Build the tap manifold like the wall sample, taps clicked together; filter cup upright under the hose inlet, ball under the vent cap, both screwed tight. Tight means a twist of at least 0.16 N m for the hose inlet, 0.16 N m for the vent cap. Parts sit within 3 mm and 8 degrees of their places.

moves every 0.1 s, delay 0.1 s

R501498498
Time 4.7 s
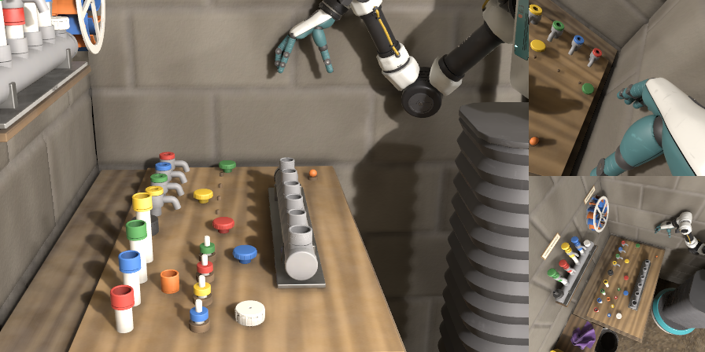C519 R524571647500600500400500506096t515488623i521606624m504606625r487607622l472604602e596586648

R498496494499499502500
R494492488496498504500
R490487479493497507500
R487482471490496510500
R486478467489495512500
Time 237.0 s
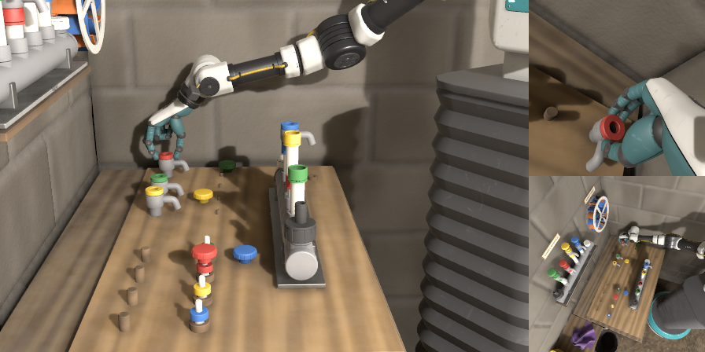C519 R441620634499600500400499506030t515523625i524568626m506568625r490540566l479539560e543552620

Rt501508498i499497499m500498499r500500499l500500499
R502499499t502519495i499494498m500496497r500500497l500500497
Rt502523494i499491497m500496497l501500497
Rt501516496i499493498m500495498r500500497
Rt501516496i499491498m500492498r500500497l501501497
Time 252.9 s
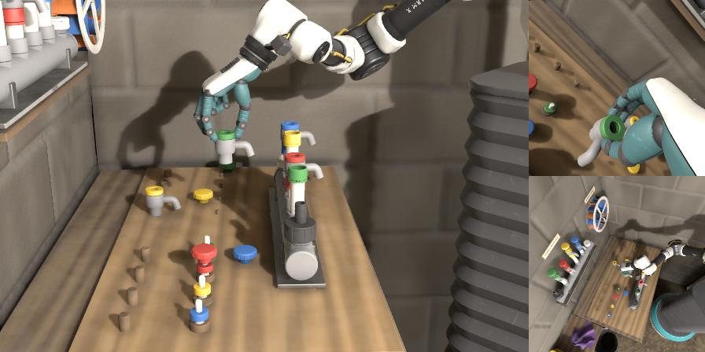C519 R486580541499600500402500481027t515525624i524568625m506568625r490542556l478542551e556563604

R545482468
R547488469
R546493470
R538498476
R529502483
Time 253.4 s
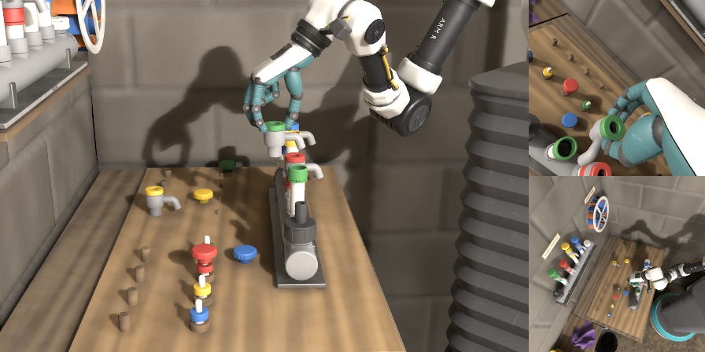C519 R509573526500600500402500481027t515525624i524568625m506568625r490542556l478542551e577581567

R516502492
hold
R501499500
hold
hold
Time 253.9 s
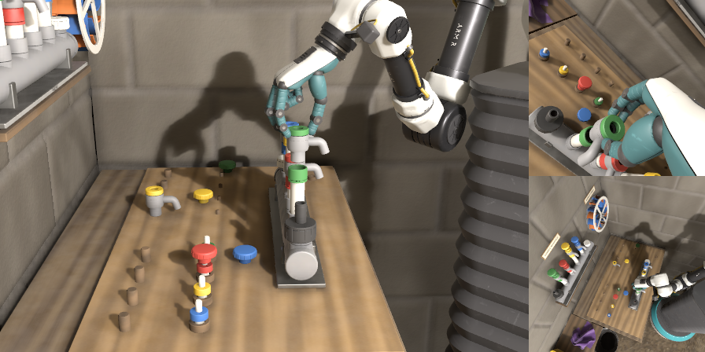C519 R514574523500600501402500481027t515525624i524568625m506568625r490542556l478542551e582582562

R502500498501499501500
R502502498501498502500
R502504499
R502504500
R501504500
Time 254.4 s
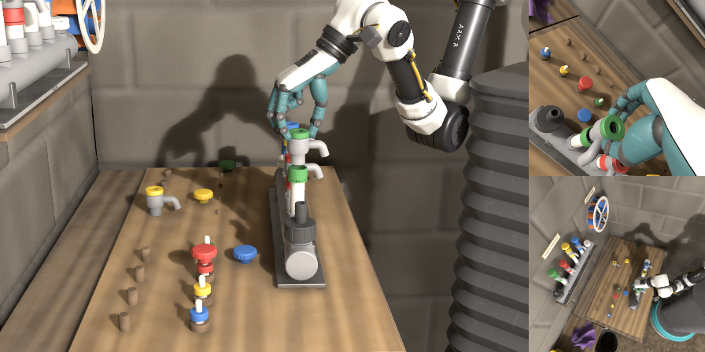C519 R515576522498600501402499479027t515525624i524568625m506568625r490542556l478542551e584582562

R501503500
R501503499
R501504499
R501504499
R501503500
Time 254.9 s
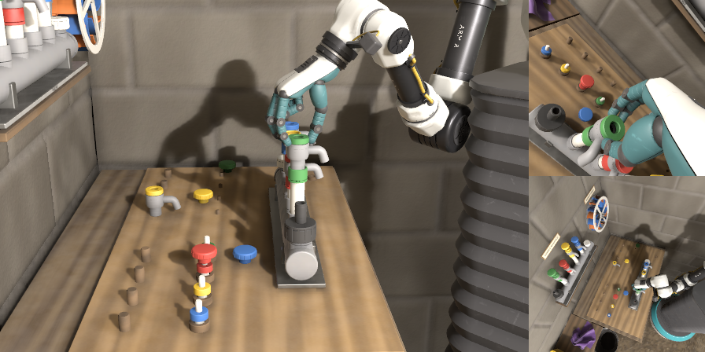C519 R515579522498600501402499479027t515525624i524568625m506568625r490542556l478542551e586583563

R501501500
R501500499
hold
hold
R501502499t503529490i498485496m499487495r500501500
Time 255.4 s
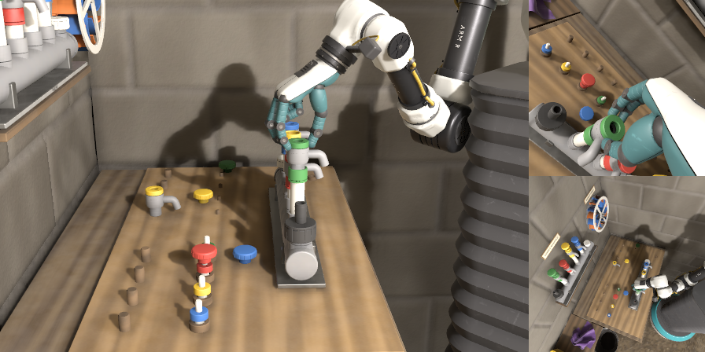C519 R515580522498600501402499479027t515525624i524568625m506568625r490542556l478542551e587583564

R501505500t505540482i497479493m499481492
R501507500t505541481i497478492
R501508500t505542481i497476492m500480491
R501508499m500479491
R501511499
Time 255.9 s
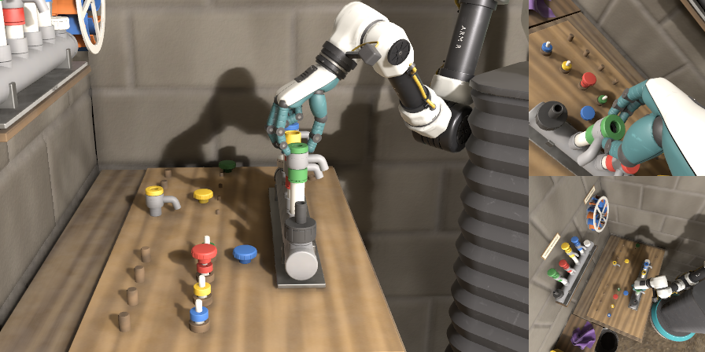C519 R514582523498600501402498479026t515526624i523568625m505567625r490543556l478542551e588584565

R501515499
R501517499
R501518499
hold
hold
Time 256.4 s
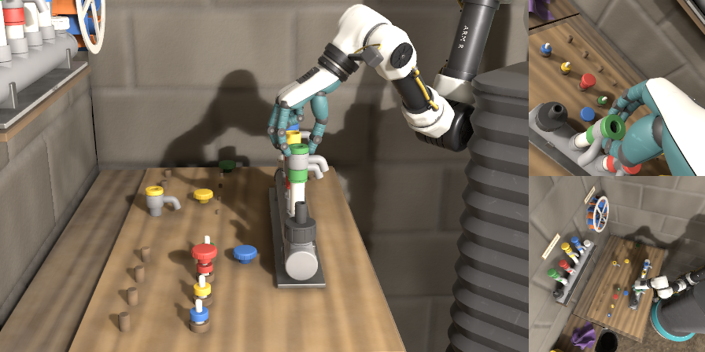C519 R515582523496600500402496479026t515526624i523568626m506567625r490543556l478542551e589584567

R500508499t503532488i498482495m500484494
R501500499t501512497i499494498m500494498
R500499499t500499500i500501500m500501500
Rt500497500i500503500m500503500
Rt500497499i500506500m500506500
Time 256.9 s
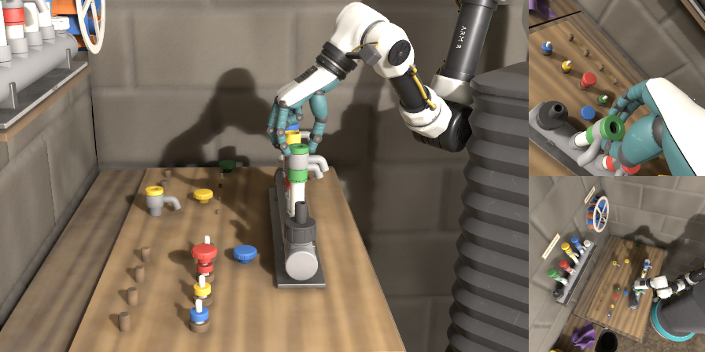C519 R514582523498600501402499479030t515523624i523568625m506568625r490543556l478542551e588584566

R502499499t500491500i500511500m500512500r500498504l500498503
Rt500491500i500507500m500507500r500499503l501497505
Rt500495500r500498507l501498506
Rt500500501r500500504
Rt500501500i500501500m500501500r500500504l500500504
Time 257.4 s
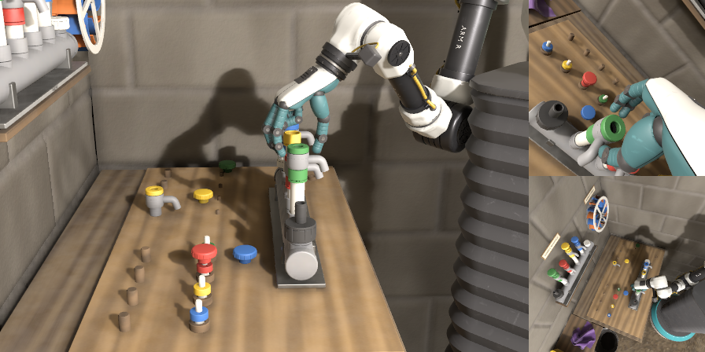C519 R515582523498600501402499479048t515514624i523578626m506578625r490541561l479539556e588584565

R501497499r500500502l500500502
R501494500r500500502l500500502
R500485501
R496478503r500499501
R484482512500499500500r500499501
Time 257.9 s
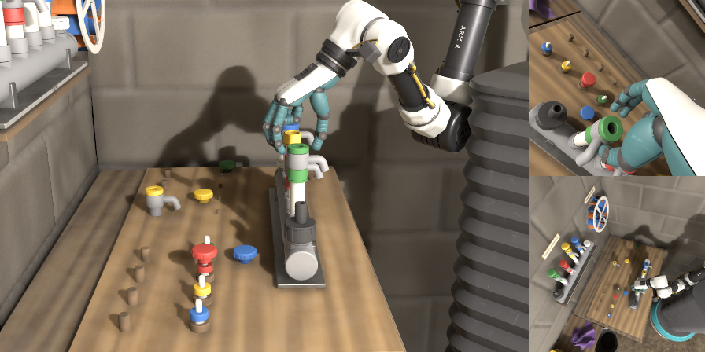C519 R514580523498600501402499479048t515515624i523578626m506579625r490541565l478539559e586583565

R471493523
R464505530500499500500
R463511530
R463516529499499500500
R463518528499499500500
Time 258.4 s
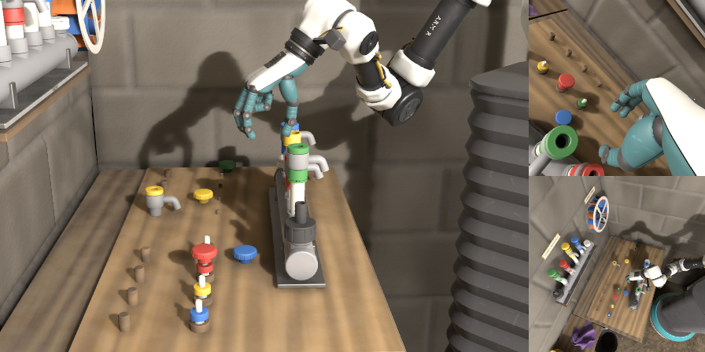C519 R498579536498600501403499478048t515515624i523579626m506579625r490540566l478539559e562568601

R462521527500499500500
R461523527500499500500
R460524527499499500500
R460525527499499500500
R460526526
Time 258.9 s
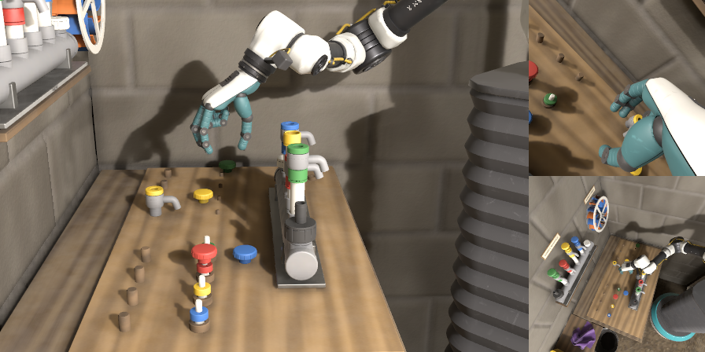C519 R480590549500600501403500476048t515515624i523579626m506579625r490540566l478539559e554552617

R460527526500498501500
R461527525
R461527525500498501500
R461527525
R462526525500499501500
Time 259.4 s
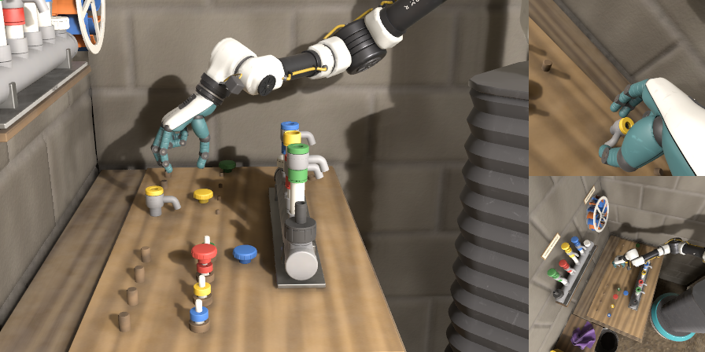C519 R457605564500600500404500473048t515515624i523579626m506579625r490540566l478539559e550554609

R468522521500499500500
R475517516
R486510509
R496504503501499501500
hold
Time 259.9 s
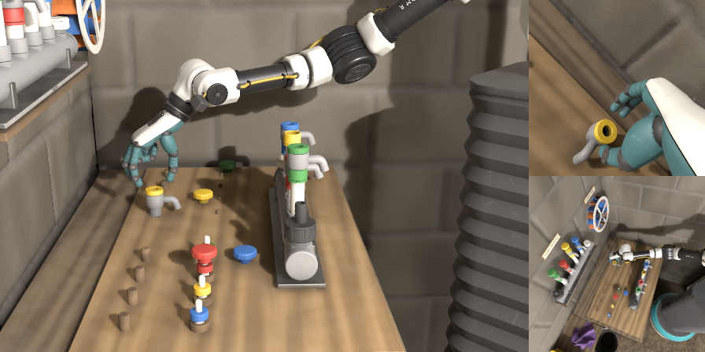C519 R443615573501600499404501472048t515515624i523579626m506579625r490540566l478540559e545555598

hold
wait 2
R502498499
hold
hold
R502498500
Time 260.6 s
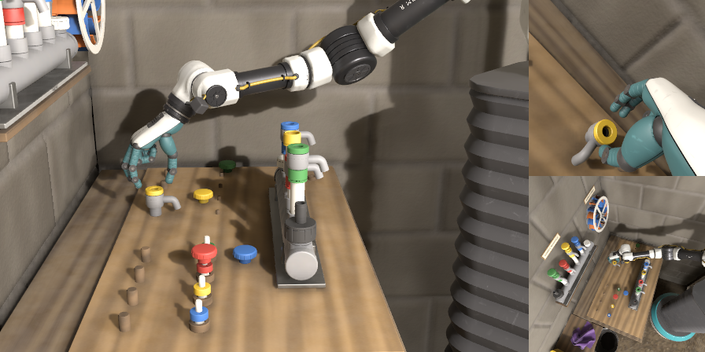C519 R443615573500600500404500472048t515515624i523579626m506579625r490540566l478539559e545555597

R502502500
R502506500
R502510500
R501509500t500506500i500494500m500495500
R501506500t500512500i500488500m500488500
R501503499i500488500
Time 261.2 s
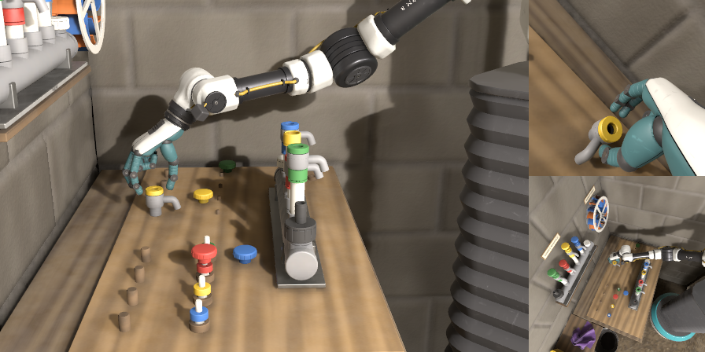C519 R443619574500600500404500472042t515518624i523575626m506576625r490540566l478540559e544556594

Rt500510500i500487500m500488500
Rt500499500i500498499m500497500
Rt501509498i499496499m500498499r500500499l500500499
Rt503520494i499493497m500495497r500500497l500500497
Rt503526492i498489497m500491496l501500497
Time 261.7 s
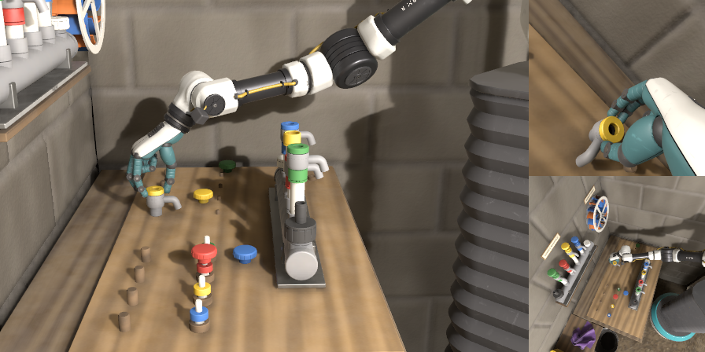C519 R443620573500600500404500472030t515522625i524567626m506567626r490540565l478540559e544556594

Rt503523493r500500497
R502498500t502524493i498485496m500489496r500500497l501501498
R502496500t502523493l500500498
R502494500r500500497l500500498
R502488499t503524493i498486496r500500497l500500498
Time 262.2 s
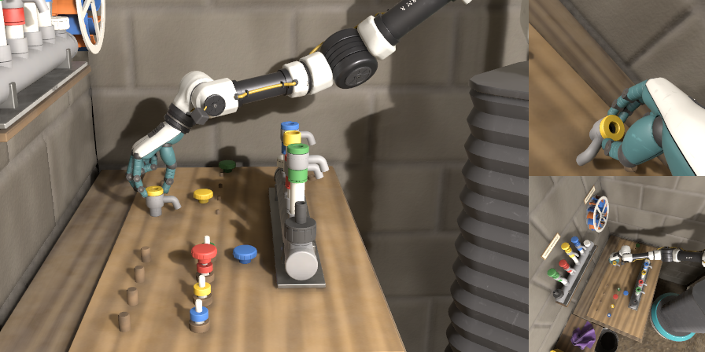C519 R443620574500600500404500472027t514525624i524567626m506567625r491540561l479540555e545556594

R503480498
R508471493r499501498l500501498
R516465485
R524464477
R528464473t504524493r500501499l500501499
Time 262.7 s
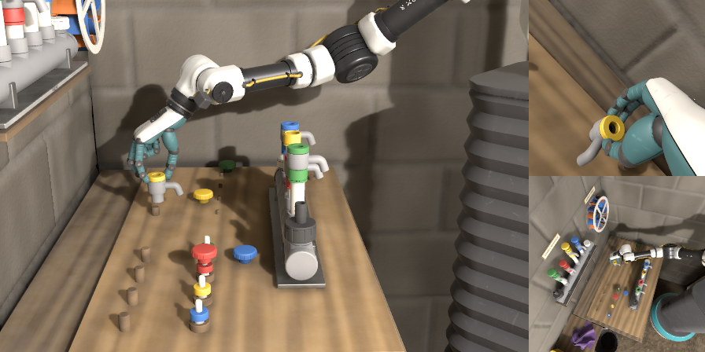C519 R447608569500600500404500472027t514525624i524567626m506567625r490541557l478541552e547554605

R529465472
R530465472
R529466471r500502499l500500499
R529466472
R529466471
